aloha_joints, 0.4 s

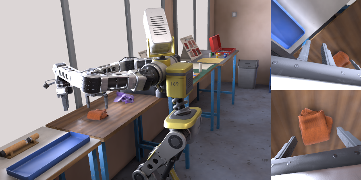R joints 89 -16 -88 63 -92 91 -21, 409 157 74, 0 0 -100, -99 -17 0, 110. L joints 115 69 -107 94 -81 95 -123, 435 390 151, 0 0 -100, 53 -85 0, 30. Torso joints 329. Base. Camera -530 1356 614, 46 -84 -29, -88 -47 -7
[2.006, 1.196, -1.875, 1.648, -1.409, 1.666, -2.145, 0.27, 1.552, -0.277, -1.545, 1.092, -1.602, 1.587, -0.370, 1.00, 0.329, 0.000, 0.000, 0.000]

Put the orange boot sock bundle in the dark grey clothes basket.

[2.005, 1.193, -1.875, 1.649, -1.410, 1.667, -2.142, 0.27, 1.517, -0.274, -1.573, 1.091, -1.625, 1.551, -0.375, 1.00, 0.329, 0.000, 0.000, 0.000]
